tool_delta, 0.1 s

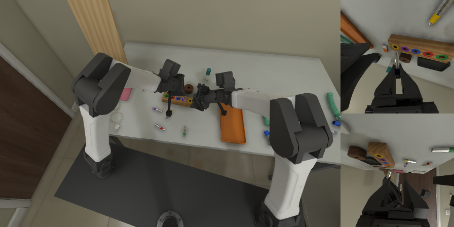R 115 632 426, -77 55 33, -38 1 -92, 34. L 68 630 481, 52 69 50, -85 42 31, 11. Camera 730, 0 86 51, 100 0 0

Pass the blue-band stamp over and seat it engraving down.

L493503502496500516490
